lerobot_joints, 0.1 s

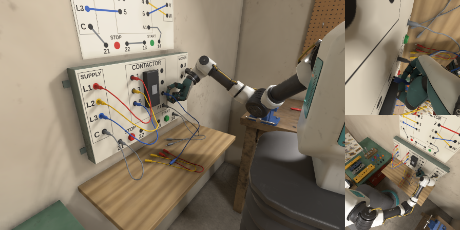R joints 31 35 92 76 -88 139, 589 -281 274, 58 82 -2, -5 1 -100, 1, tips 17 34 106, 18 57 108, 6 45 62, -10 43 55, -22 42 51. Torso joints 448. Base. Camera 132 446 549, 46 -79 -41, -87 -50 -2
{"j1.pos": 31.4, "j2.pos": 34.8, "j3.pos": 91.9, "j4.pos": 75.7, "j5.pos": -87.7, "j6.pos": 139.5, "grip.pos": 2, "thumb_x.pos": 17.3, "thumb_y.pos": 34.5, "thumb_z.pos": 106.1, "index_x.pos": 18.4, "index_y.pos": 56.6, "index_z.pos": 108.2, "middle_x.pos": 6.3, "middle_y.pos": 45.2, "middle_z.pos": 62.4, "ring_x.pos": -10.3, "ring_y.pos": 43.1, "ring_z.pos": 55.5, "little_x.pos": -22.2, "little_y.pos": 42.4, "little_z.pos": 50.6, "t1.pos": 448.0, "forward.pos": 0.0, "left.pos": 0.0, "turn_left.pos": 0.0}

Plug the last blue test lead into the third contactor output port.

{"j1.pos": 32.1, "j2.pos": 34.8, "j3.pos": 90.8, "j4.pos": 75.8, "j5.pos": -87.9, "j6.pos": 138.8, "grip.pos": 0, "thumb_x.pos": 18.3, "thumb_y.pos": 42.1, "thumb_z.pos": 102.5, "index_x.pos": 19.9, "index_y.pos": 49.2, "index_z.pos": 103.7, "middle_x.pos": 6.3, "middle_y.pos": 44.4, "middle_z.pos": 63.0, "ring_x.pos": -10.7, "ring_y.pos": 42.8, "ring_z.pos": 55.6, "little_x.pos": -21.8, "little_y.pos": 42.5, "little_z.pos": 50.8, "t1.pos": 448.0, "forward.pos": 0.0, "left.pos": 0.0, "turn_left.pos": 0.0}
